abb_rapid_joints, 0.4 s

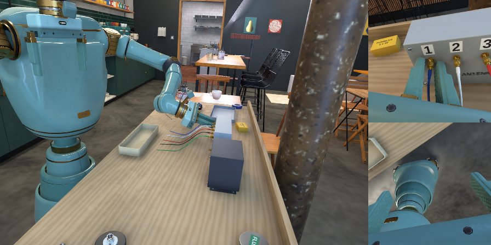R joints 125 53 -92 119 -109 124 -156, 385 -223 1161, 0 0 -100, 0 -100 0, 110. L joints 77 35 -103 97 35 -108 -59, 611 259 921, 82 45 -35, 30 -86 -41, 15. Torso joints 331. Base. Camera 947 -591 1255, -45 82 -35, 87 50 5
T_ROB_R: MoveAbsJ [125.1,53.0,-91.7,118.6,-108.7,124.1,-155.8], vmax, fine, tool0;
T_ROB_R: g_MoveTo 110.0;
T_ROB_L: MoveAbsJ [76.7,35.3,-103.1,97.4,34.7,-107.8,-59.0], vmax, fine, tool0;
T_ROB_L: g_MoveTo 15.5;
Set_torso [331.2];
Set_base [0.0,0.0,0.0];

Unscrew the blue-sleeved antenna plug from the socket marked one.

T_ROB_L: MoveAbsJ [76.2,26.5,-107.3,87.7,42.4,-125.3,-77.3], vmax, fine, tool0;
Set_base [0.1,-0.1,0.0];
